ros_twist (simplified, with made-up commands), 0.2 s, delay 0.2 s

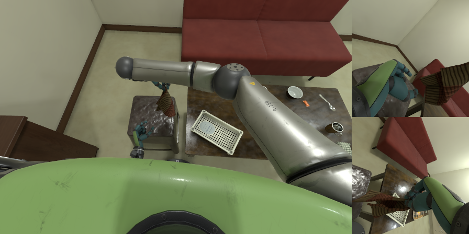R 488 105 387, -16 -39 -91, 92 -40 1, 0, tips 15 36 125, 24 49 125, 5 49 126, -10 43 56, -22 42 51. L 360 197 173, 83 -55 -11, -56 -83 0, 26, tips 15 -18 124, 15 -75 126, 6 -44 74, -10 -40 66, -22 -39 60. Camera 108 7 927, 39 5 -92, 12 -99 0

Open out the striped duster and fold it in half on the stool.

right_twist: {linear: {x: 0.000, y: 0.000, z: 0.000}, angular: {x: 0.00, y: 0.00, z: 0.00}}
right_gripper: {position: 0.000}
right_thumb: {thumb_x: 0.000, thumb_y: 0.000, thumb_z: 0.000}
right_index: {index_x: 0.000, index_y: 0.000, index_z: 0.000}
right_middle: {middle_x: 0.000, middle_y: 0.000, middle_z: 0.000}
right_ring: {ring_x: 0.000, ring_y: 0.000, ring_z: 0.000}
right_little: {little_x: 0.000, little_y: 0.000, little_z: 0.000}
left_twist: {linear: {x: 0.000, y: 0.000, z: 0.000}, angular: {x: 0.00, y: 0.00, z: 0.00}}
left_gripper: {position: 0.026}
left_thumb: {thumb_x: 0.000, thumb_y: 0.000, thumb_z: 0.000}
left_index: {index_x: 0.000, index_y: 0.000, index_z: 0.000}
left_middle: {middle_x: 0.000, middle_y: 0.000, middle_z: 0.000}
left_ring: {ring_x: 0.000, ring_y: 0.000, ring_z: 0.000}
left_little: {little_x: 0.000, little_y: 0.000, little_z: 0.000}
